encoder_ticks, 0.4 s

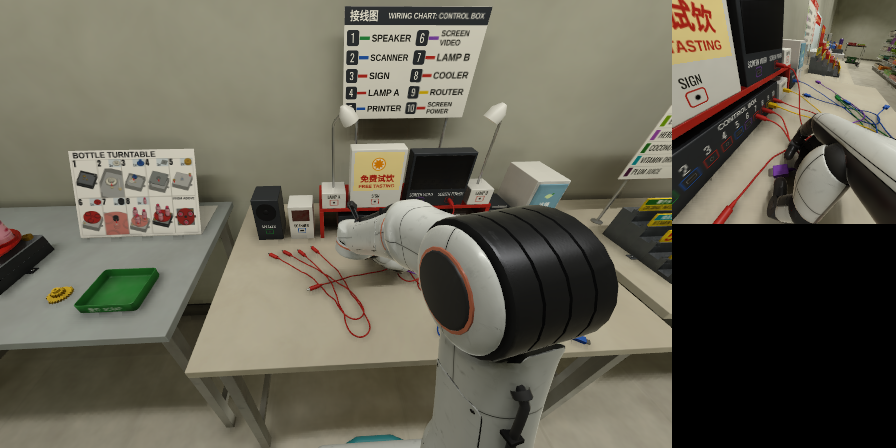R joints -11 10 121 -79 53 139, 646 -38 21, 50 4 -86, 8 -100 0, 19, tips 24 38 155, 24 95 156, 9 62 105, -14 57 94, -30 56 84. Torso joints 341. Base. Head -3 37. Camera 28 152 622, 80 -4 -60, -5 -100 0
1922,2159,3424,1151,2652,3634,19,24,38,155,24,95,156,9,62,105,-14,57,94,-30,56,84,341,0,0,2048,2015,2468

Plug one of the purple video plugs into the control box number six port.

1977,2109,3492,1102,2489,3640,21,24,36,155,24,95,156,9,62,105,-14,58,93,-30,56,84,341,0,0,2048,2015,2468
